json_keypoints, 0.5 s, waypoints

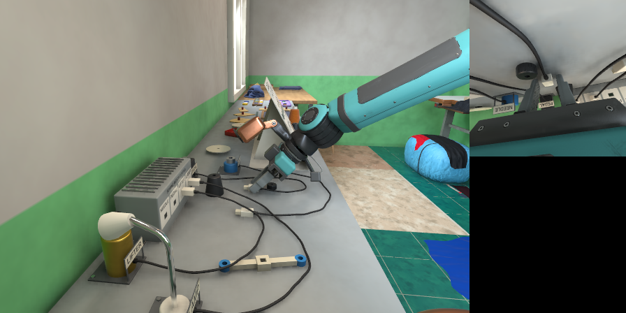R 550 -364 17, 66 -16 -73, 23 97 0, 32. Camera 651 297 325, -7 -94 -32, -100 7 0
{"arm": {"points": [470.6, -345.0, 104.4, 544.1, -389.5, 16.6, 556.2, -339.2, 16.5]}}

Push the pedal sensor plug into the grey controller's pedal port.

{"arm": {"points": [470.6, -345.3, 109.1, 548.1, -373.9, 21.4, 552.6, -354.4, 21.4]}}
